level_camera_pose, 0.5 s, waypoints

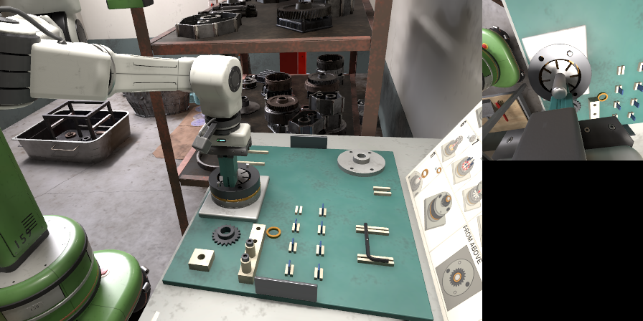R -58 423 625, 0 100 0, 97 0 -23, 2. Base. Camera 507, -4 52 85, 100 8 0
R485606406500600500597500477002 B500500500

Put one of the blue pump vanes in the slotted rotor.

R485606406500600500597500477017
